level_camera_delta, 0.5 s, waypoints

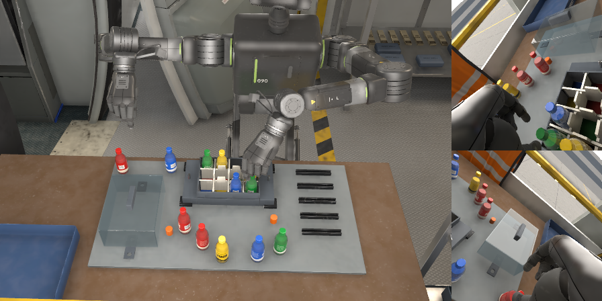R -266 873 946, 0 100 -6, -3 -6 -100, 20, tips 15 23 125, 15 71 125, 6 44 75, -10 40 66, -22 39 60. L 79 951 813, -3 100 -5, 67 6 74, 18, tips 15 -23 124, 15 -70 126, 7 -43 69, -10 -40 62, -21 -40 56. Base. Camera 1087, 0 73 69, 100 0 0

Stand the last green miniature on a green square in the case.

R500500500500500500499t500500500i500500500m500500500l500500500 L537489407500440501501t500501500i500500500m499500504r500500505l500500503 B500500500
